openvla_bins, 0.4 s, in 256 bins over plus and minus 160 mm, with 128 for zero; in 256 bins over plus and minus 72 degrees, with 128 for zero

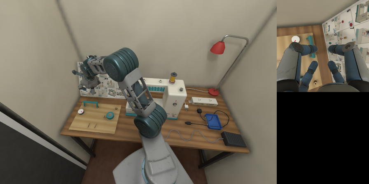R -351 -35 848, -35 35 87, 83 -32 46, 48, tips 0 -33 158, 34 0 158, 0 33 157, -34 0 157. Base. Head -26 47. Camera 1533, 0 -68 -74

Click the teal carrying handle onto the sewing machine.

100 178 173 102 144 99 76 128 128 128 128 128 128 128 128 128 128 128 128 128 128 128 128 128
